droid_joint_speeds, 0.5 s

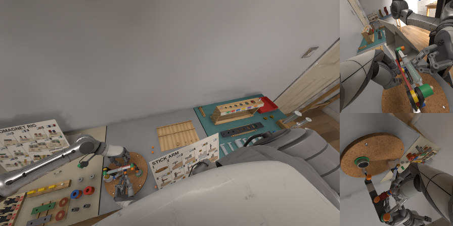R joints 12 3 -101 83 -62 -76 -21, 314 149 159, 99 -16 0, 13 81 -57, 0, tips 18 47 133, 26 57 136, 6 54 135, -11 44 65. L joints 40 54 -72 115 93 -55 -40, 387 150 162, -30 4 -95, 16 99 -1, 10, tips 16 -37 134, 24 -63 136, 7 -64 135, -11 -65 131. Torso joints 944. Base. Head -24 52. Camera 122 -28 856, 56 -25 -79, -41 -91 0

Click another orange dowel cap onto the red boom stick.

[0.01, 0.00, 0.01, 0.00, 0.01, 0.01, 0.00, 1.00, 0.002, 0.012, -0.006, -0.001, -0.005, -0.003, -0.001, -0.005, -0.003, 0.000, 0.000, -0.002, -0.01, 0.01, 0.00, 0.03, -0.02, 0.01, 0.01, 0.89, 0.000, 0.000, 0.000, 0.001, -0.002, -0.001, 0.000, 0.000, 0.000, 0.000, 0.000, 0.000, 0.000, 0.000, 0.000, 0.000, 0.00, 0.00]
